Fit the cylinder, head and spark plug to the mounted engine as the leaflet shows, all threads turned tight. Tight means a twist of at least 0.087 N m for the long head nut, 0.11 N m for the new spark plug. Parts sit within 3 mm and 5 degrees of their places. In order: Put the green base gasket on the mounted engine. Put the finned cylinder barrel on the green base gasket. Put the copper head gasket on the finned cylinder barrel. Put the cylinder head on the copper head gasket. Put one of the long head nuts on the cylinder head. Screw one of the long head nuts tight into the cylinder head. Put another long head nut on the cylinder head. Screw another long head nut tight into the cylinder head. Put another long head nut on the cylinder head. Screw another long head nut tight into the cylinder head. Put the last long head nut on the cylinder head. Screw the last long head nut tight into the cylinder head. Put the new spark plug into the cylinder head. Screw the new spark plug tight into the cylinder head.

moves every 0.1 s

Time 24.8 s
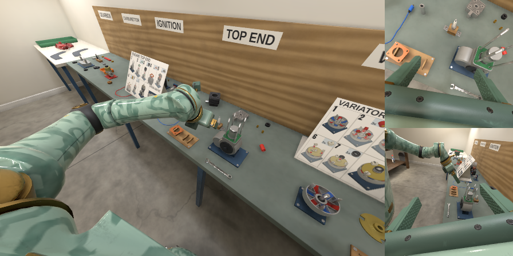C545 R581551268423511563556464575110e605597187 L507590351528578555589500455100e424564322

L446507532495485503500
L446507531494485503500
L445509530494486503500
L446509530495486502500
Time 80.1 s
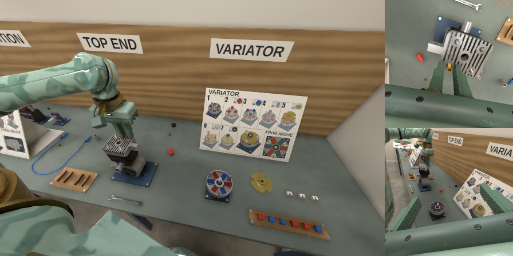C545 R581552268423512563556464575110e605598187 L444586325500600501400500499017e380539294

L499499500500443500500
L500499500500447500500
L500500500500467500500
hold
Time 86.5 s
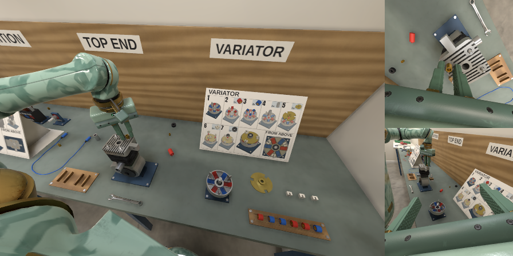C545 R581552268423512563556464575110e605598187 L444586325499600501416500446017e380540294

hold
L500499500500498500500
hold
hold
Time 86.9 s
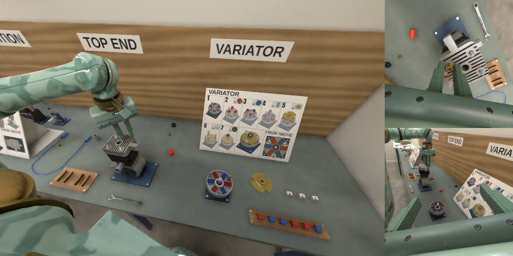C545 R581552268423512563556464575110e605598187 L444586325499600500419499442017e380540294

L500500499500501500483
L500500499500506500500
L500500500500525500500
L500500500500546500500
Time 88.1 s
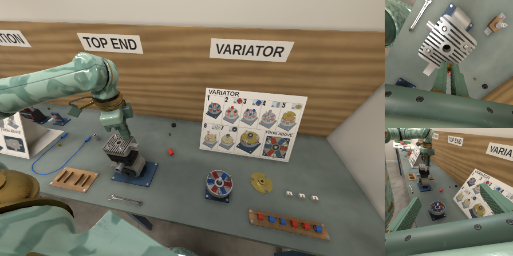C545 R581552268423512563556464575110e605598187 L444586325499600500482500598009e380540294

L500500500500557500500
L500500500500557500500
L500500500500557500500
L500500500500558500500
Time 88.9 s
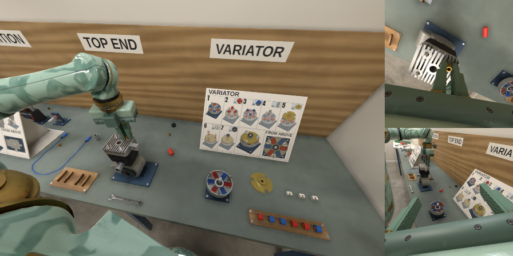C545 R581552268423512563556464575110e605598187 L444586325500600500599500512009e380540294

L500500500500557501500
L500500500500558500500
L500500500500558500500
L500500500500557500500
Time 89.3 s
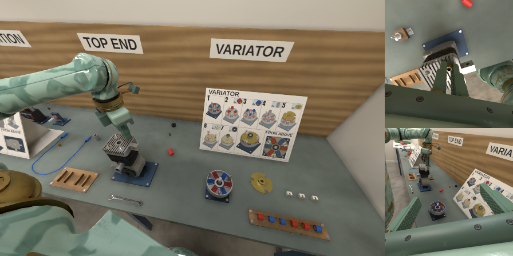C545 R581552268423512563556464575110e605598187 L444586325500600501565501424009e380540294

L500500500500557500500
L500500500500553501500
L500500500500533501500
L500500500500512500500
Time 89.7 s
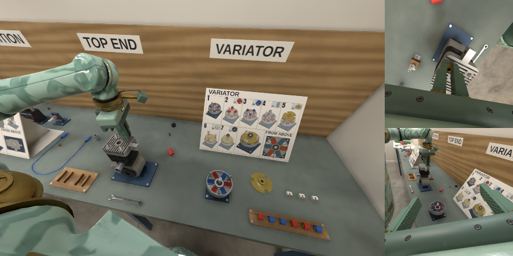C545 R581552268423512563556464575110e605598187 L444586325499600501508501400009e380541294

hold
hold
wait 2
L500500500500499500510
L500500500500494500508
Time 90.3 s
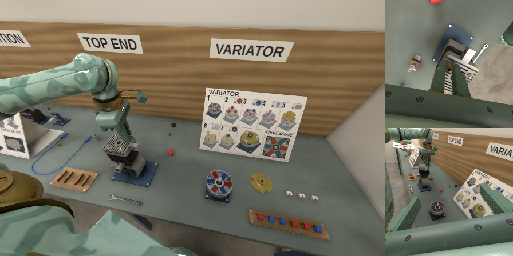C545 R581552268423512563556464575110e605598187 L444586325499600500509501400013e380541294

L500500500500474500500
L500500500500454500500
L500499500500445499500
L500499499501443499500
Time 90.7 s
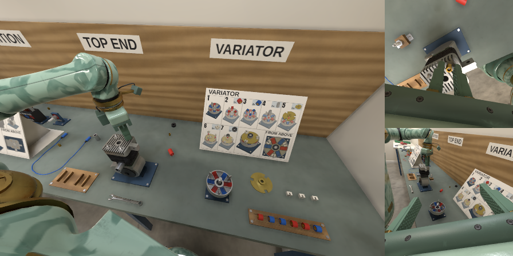C545 R581552268423512563556464575110e605598187 L444586325500600500570500429017e380541294

L500500499500443500500
L500500500500443500500
L500500500500442500500
L500500500500443500500
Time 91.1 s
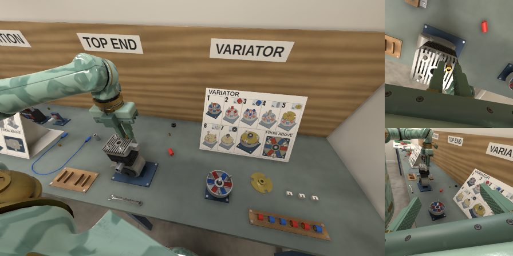C545 R581552268423512563556464575110e605598187 L444586325500600500600500508017e380540294

L500499500500443500500
L500499499500443500500
L500500499500443500500
L499500500500443500500
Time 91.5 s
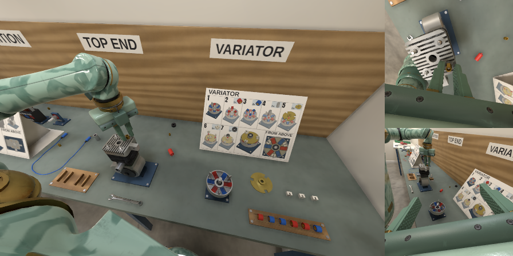C545 R581552268423512563556464575110e605598187 L444586325500600500558500581017e380540294

L499500500500443500500
L500499500501443500500
L500499500501443500500
L500500499500443500500
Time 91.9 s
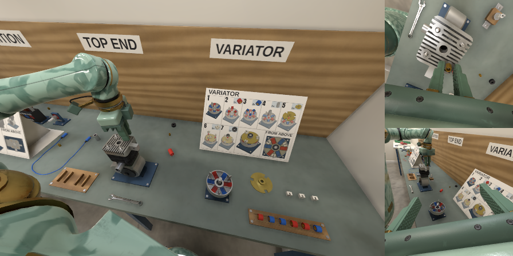C545 R581552268423512563556464575110e605598187 L444586325499600501476499597017e380540294

L500500499500443500500
L500500500500443499500
L500500500500442499500
L500499500500442500500
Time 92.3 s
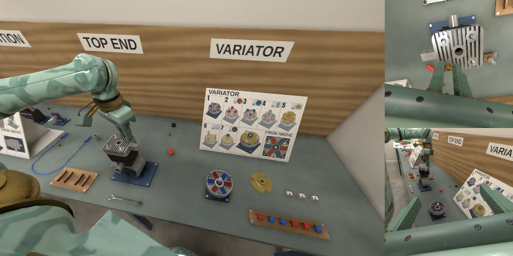C545 R581552268423512563556464575110e605598187 L444586325500600500410499543017e380540294

L500499499500443500500
L500500500500443500500
L500500500501443500500
L500499500501447500500
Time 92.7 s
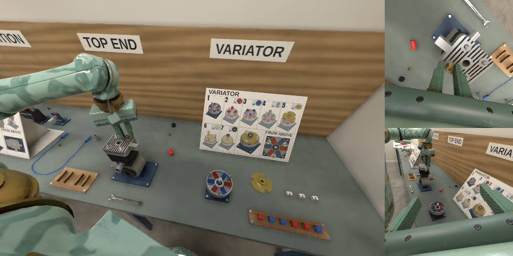C545 R581552268423512563556464575110e605598187 L444586325499600501408499460017e380540294

L500499499500467499500
hold
L500500500500498500500
L500500500
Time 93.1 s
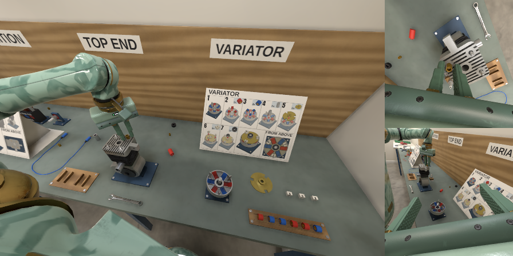C545 R581552268423512563556464575110e605598187 L444586325500600500418500443017e380540294

hold
L500500499500501500483
hold
L500499500500505500500
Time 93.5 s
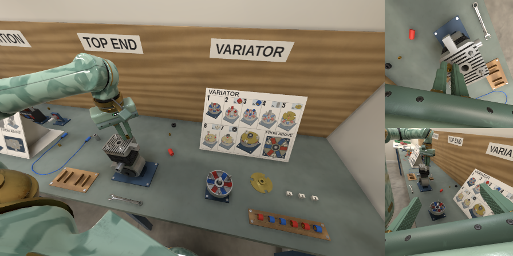C545 R581552268423512563556464575110e605598187 L444586325499600500418500443009e380540294

L500499500500525500500
L500499500500546500500
L500499500500555500500
L500499500500557500500
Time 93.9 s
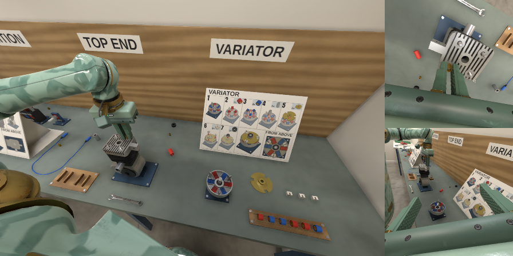C545 R581552268423512563556464575110e605598187 L444586325500600500400500509009e380540294

L500499500500558500500
L500499500500557501500
L500499500500557501500
L500499500500557500500
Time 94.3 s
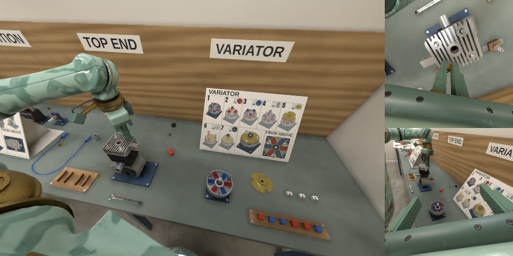C545 R581552268423512563556464575110e605598187 L444586325500600500443500582009e380540294

L500499500500557500500
L500499500500558501500
L500499500500558501500
L500499500500557500500
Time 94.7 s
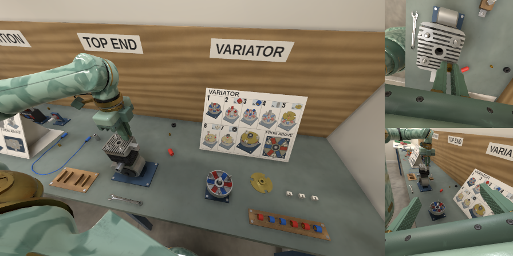C545 R581552268423512563556464575110e605598187 L444586325499600500526500597009e380541294

L500499500500557500500
L500500500500557500500
L500500500500557500500
L500500500500557500500
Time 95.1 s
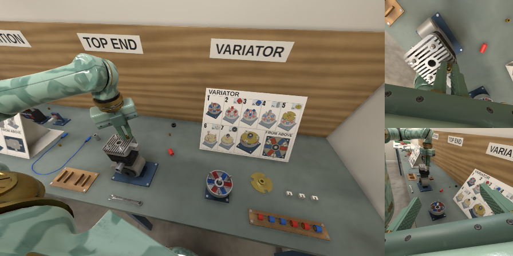C545 R581552268423512563556464575110e605598187 L444586325500600500590500543009e380541294

L500500500500557500500
L500500500500557501500e499498501
L500500500500558501500
L500500500500558500500
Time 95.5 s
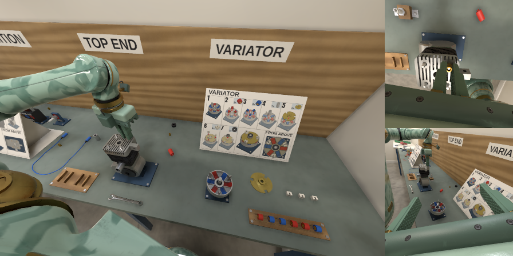C545 R581552268423512563556464575110e605598187 L444587325499600500595501468009e380541294

L500500500500557500500
L500500500500557500500
L500500500500557501500
L500500500500553501500
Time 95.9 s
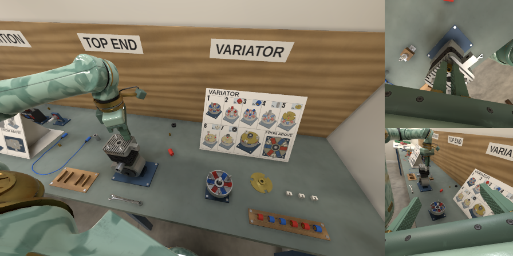C545 R581552268423512563556464575110e605598187 L444587325499600501527501404009e380541294

L500499500500533500500
L500499500500512500500
hold
hold
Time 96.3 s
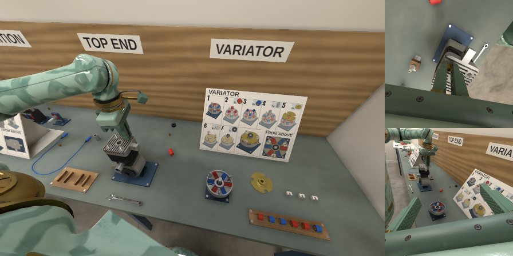C545 R581552268423512563556464575110e605598187 L444587325499600500508501400009e380541294

L500499500500498500510
L500499500500494500508
L500499500500475500500
L500500500500456500500
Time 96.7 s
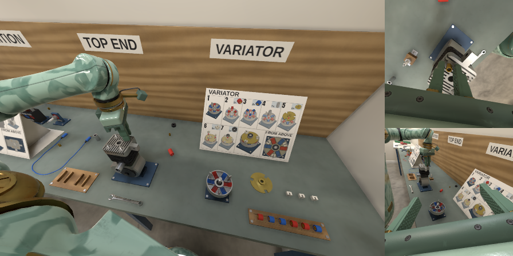C545 R581552268423512563556464575110e605598187 L444586325499600500534500406017e380541294

L500500500500447500500
L500500500500445500500
L500500499501445500500
L499500499501445500500
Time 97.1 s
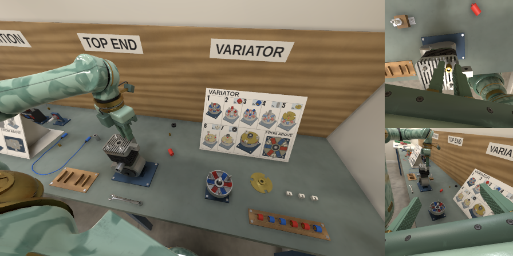C545 R581552268423512563556464575110e605598187 L444587325499600500592501461017e380541294

L499499500500445500500
L500499500500446499500
L500500500501446500500
L500500499500445500500
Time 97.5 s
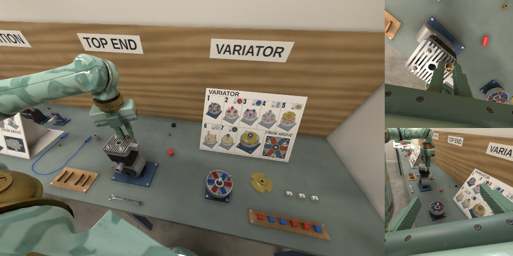C545 R581552268423512563556464575110e605598187 L444587325499600501591500542017e380541294

L500500499500445500500
L500500500500445500500
L500499500500445500500
L500499500500445500500
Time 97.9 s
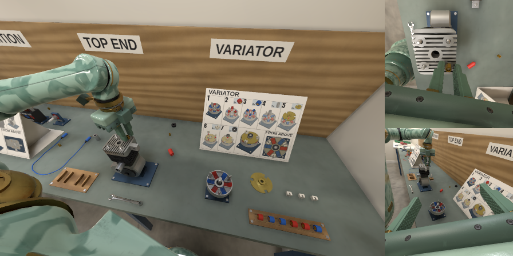C545 R581552268423512563556464575110e605598187 L444587325499600500539500592017e380541294

L500500500501446500500
L500500499501446500500
L500499499500445499500
L500499500500445499500
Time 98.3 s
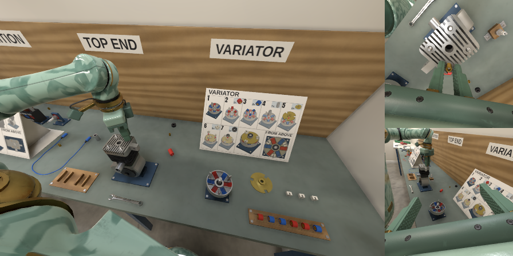C545 R581552268423512563556464575110e605598187 L444586325500600501458499591017e380540294

L500500500500445500500
L500500500500449500500
L500499500500469500500
L499499499500489500500
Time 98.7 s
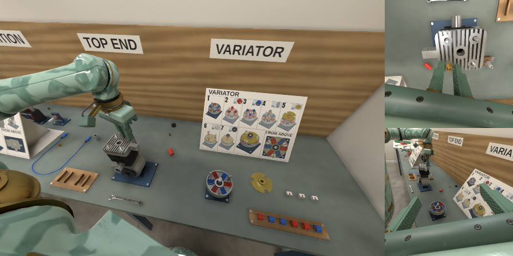C545 R581552268423512563556464575110e605598187 L444586325499600500410499543017e380540294

L500500499
hold
L500500500500501500483
hold
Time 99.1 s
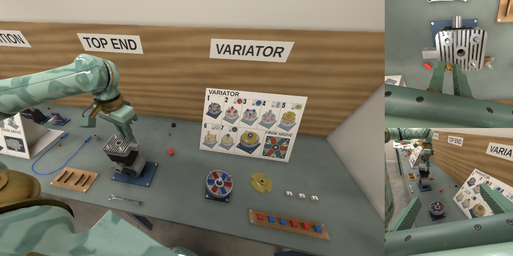C545 R581552268423512563556464575110e605598187 L444587325499600500410499543009e380540294

L499499500500505500500
L500499500500525500500
L500500500500546500500
L499500500500555500500
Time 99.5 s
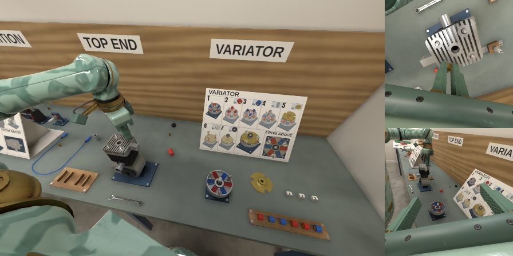C545 R581552268423512563556464575110e605598187 L444587325500600500439500579009e380541294

L499500500500557500500
L499500500500558501500
L499500500500558501500
L499500500500557500500
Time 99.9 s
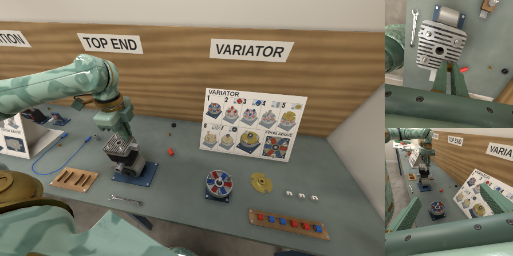C545 R581552268423511563556464575110e605598187 L444587325500600500522500597009e380541294

L499500500500557500500
L499500500500557501500
L499500500500558501500
L499500500500558500500
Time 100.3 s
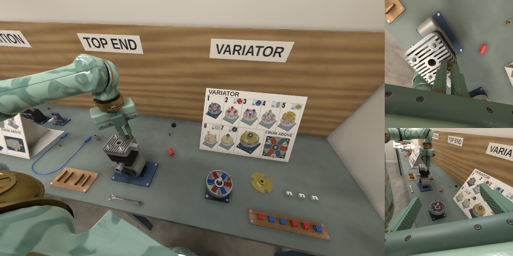C545 R581552268423512563556464575110e605598187 L444587325500600500589500545009e380541294

L499500500500557500500
L499500500500557500500
L499500501500557500500
L500500501500558500500
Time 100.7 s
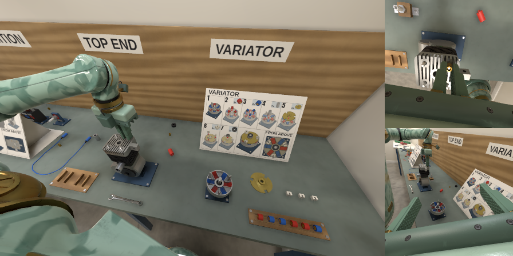C545 R581552268423511563556464575110e605598187 L444587325500600500592500461009e380541294

L500500501500556500500
L500500500500548500500
L500500500500539500500e500497501
L500500500500530500500
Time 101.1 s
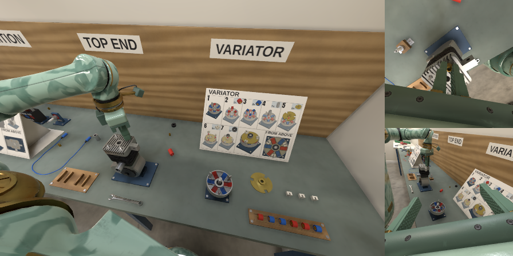C545 R581552268423512563556464575110e605598187 L444587325500600500553500415009e380541294

L500500500500523500500
L500500500500517500500
L500500500500512500500
L500500500500506500500
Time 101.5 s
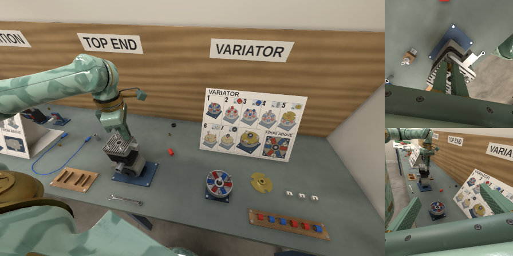C545 R581552268423512563556464575110e605598187 L444587325499600500527500404009e380541294

hold
hold
L500500500500501500515
hold
hold
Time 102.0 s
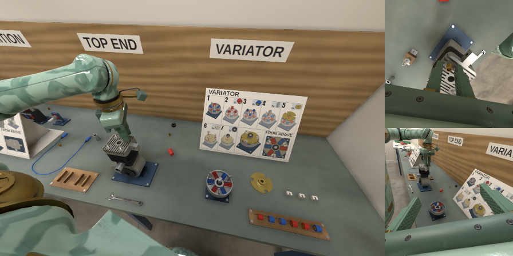C545 R581552268423512563556464575110e605598187 L444587325499600500526500403024e380541294

hold
hold
hold
L501485503500491500500
L504474509500480500500
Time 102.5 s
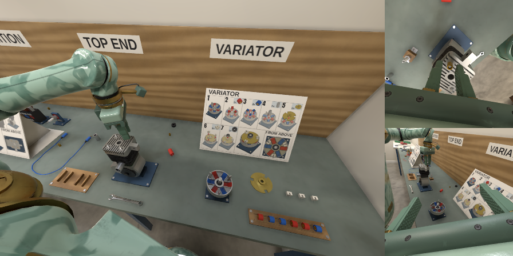C545 R581552268423512563556464575110e605598187 L444584326499600500531500405024e380541295

L511482524501466500500
L517498538501454500500
L520511544500449500500
L520519543500448500500
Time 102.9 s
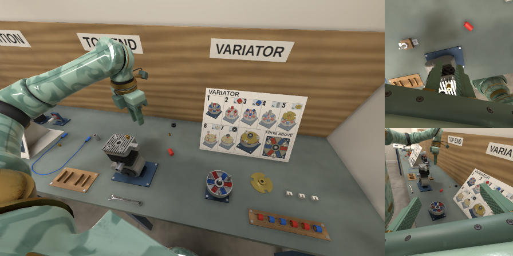C545 R581552268423512563556464575110e605598187 L451583342500600499586500450024e390548306

L518525540501448500500
L517528538501448500500
L517531537501448500500
L516534536502448500500
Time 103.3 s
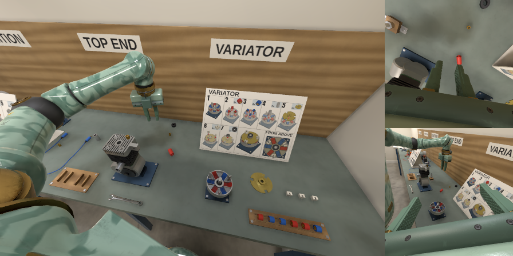C545 R581552268423512563556464575110e605598187 L458596359500600499597501526024e402553315

L515537533502448500500
L514539530501447500500
L512542527501447500500
L510544524502449500500
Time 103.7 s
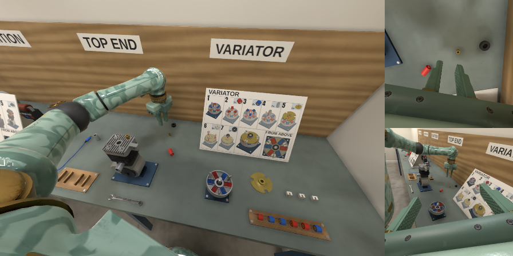C545 R581552268423512563556464575110e605598187 L464613372500600499550501587024e414560320

L507541517502455500500
L504535510501463500500
L502521505501478500500
hold
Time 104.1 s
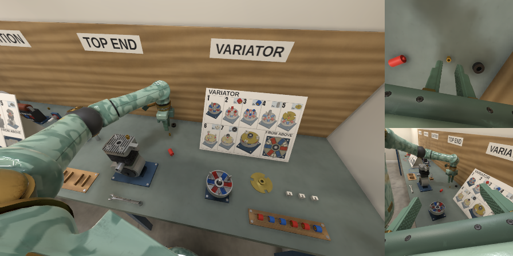C545 R581552268423512563556464575110e605598187 L466625376500600500507500600024e421565321

L499501500501499500500
hold
hold
B497505495
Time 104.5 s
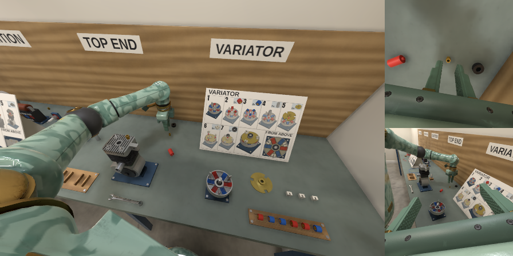C545 R581552268423512563556464575110e605598187 L466625376500600500507500600024e421565320

B492512487
B486521478
B482528471
B479533465
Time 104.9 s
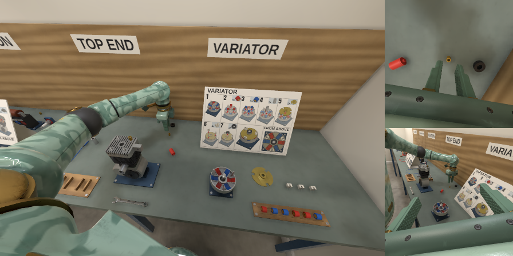C545 R581552268423511563556464575110e607598189 L466625376500600500507500600024e421565320

B477536462
B476538461
B476537462
B478533465
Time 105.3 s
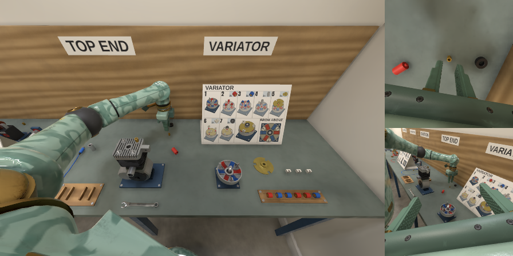C545 R581552268423512563556464575110e608598189 L466625376500600500507500600024e422565320

B482527471
B487520478
B492513487
hold
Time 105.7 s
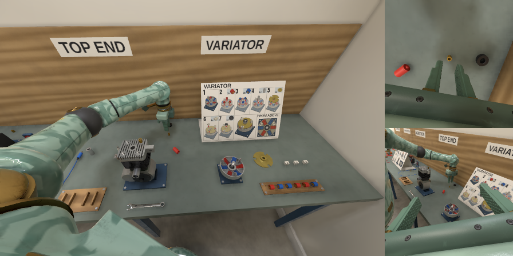C545 R581552268423512563556464575110e605598187 L466625376500600500507500600024e421565321

hold
hold
hold
hold
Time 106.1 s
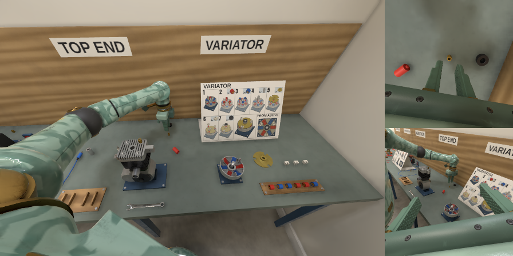C545 R581552268423511563556464575110e605598187 L466625376500600500507500600024e420565320

hold
hold
L501514500500502500500
L501528500500503500500
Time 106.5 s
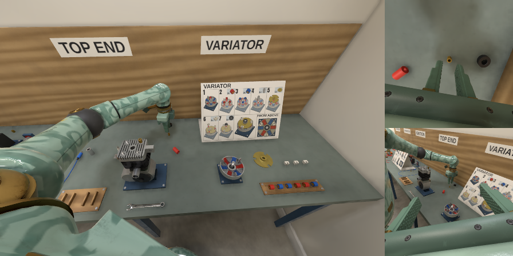C545 R581552268423512563556464575110e605598187 L466630376499600500509500600024e421566320

L501529501500503500500
L501522500
L500512500
hold
